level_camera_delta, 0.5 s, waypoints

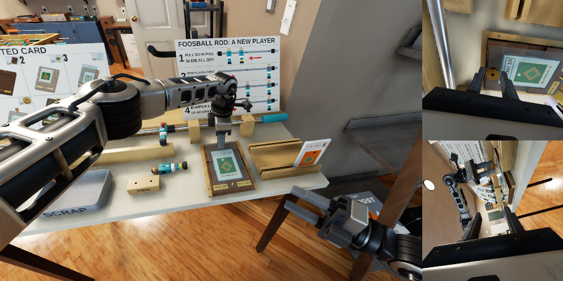R 197 377 207, -82 4 58, 1 100 -7, 50. L 34 413 450, 0 100 0, 6 0 -100, 34. Base. Head 7 42. Camera 459, 0 67 74, 100 0 0

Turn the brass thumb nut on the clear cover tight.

L500500500500372500500
